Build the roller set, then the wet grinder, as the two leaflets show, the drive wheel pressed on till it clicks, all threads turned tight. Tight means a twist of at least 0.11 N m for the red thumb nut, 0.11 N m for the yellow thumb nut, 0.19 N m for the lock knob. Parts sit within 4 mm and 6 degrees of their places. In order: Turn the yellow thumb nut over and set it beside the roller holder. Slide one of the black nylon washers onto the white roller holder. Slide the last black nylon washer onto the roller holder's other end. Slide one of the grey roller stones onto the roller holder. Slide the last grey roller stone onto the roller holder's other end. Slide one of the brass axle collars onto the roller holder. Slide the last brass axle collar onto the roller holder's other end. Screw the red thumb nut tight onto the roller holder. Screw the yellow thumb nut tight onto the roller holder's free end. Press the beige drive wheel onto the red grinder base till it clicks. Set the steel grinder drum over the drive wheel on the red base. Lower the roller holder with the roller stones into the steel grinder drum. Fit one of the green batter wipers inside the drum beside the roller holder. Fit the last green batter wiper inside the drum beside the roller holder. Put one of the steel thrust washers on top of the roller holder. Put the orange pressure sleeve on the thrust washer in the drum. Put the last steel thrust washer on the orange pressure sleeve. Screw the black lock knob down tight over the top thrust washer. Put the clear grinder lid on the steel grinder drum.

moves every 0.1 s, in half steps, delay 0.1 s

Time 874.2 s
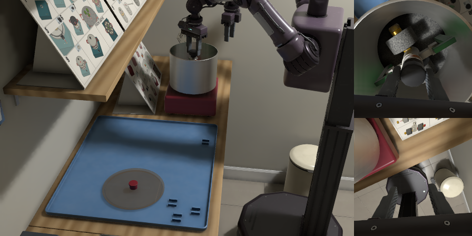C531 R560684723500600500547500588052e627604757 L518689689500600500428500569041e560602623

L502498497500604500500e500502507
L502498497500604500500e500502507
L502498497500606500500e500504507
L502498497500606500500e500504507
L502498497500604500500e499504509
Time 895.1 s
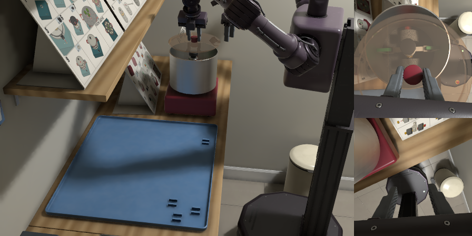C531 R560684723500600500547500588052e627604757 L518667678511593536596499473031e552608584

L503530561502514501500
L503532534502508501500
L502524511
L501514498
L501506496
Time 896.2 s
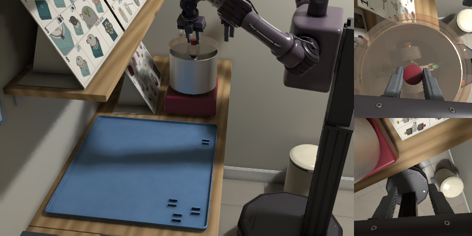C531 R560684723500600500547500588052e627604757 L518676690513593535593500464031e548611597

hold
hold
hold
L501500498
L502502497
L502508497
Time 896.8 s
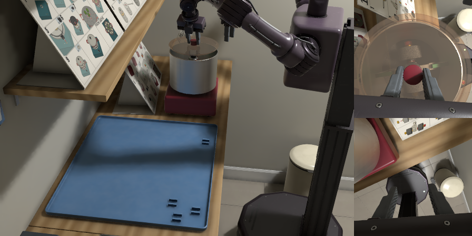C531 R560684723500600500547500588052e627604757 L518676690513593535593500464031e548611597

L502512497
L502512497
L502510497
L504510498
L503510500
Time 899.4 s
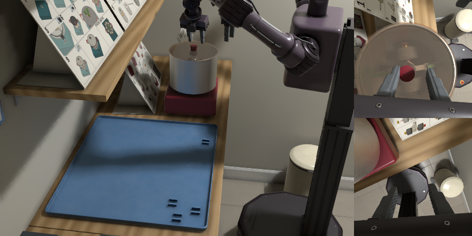C531 R560684723500600500547500588052e627604757 L522673689513593535593500464044e548610596

L574480486
L582480485
L582480485
L573482488
L561486490
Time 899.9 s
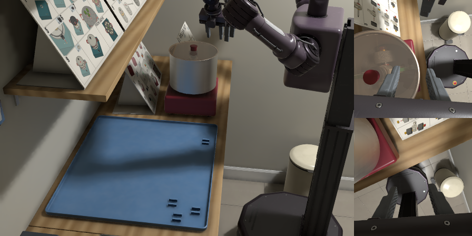C531 R560684723500600500547500588052e627604757 L542668686513593535594500465044e551608587

L543490491
L526494494
hold
L504498498
hold
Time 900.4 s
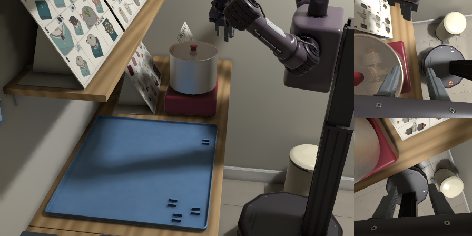C531 R560684723500600500547500588052e627604757 L550666685513593535594500465044e552608584

hold
hold
hold
hold
hold
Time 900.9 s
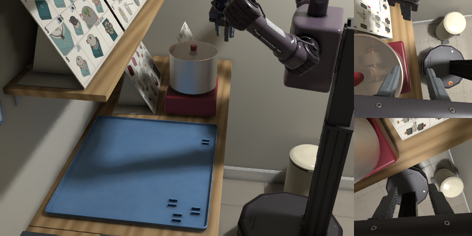C531 R560684723500600500547500588052e627604757 L550666685513593535593500464044e552608584

hold
hold
hold
hold
hold
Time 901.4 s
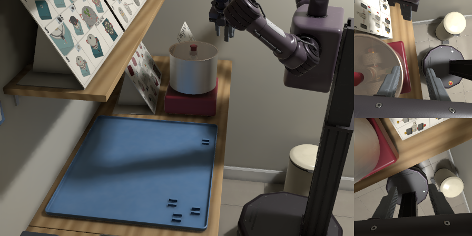C531 R560684723500600500547500588052e627604757 L550666685513593535593500464044e552608584

done
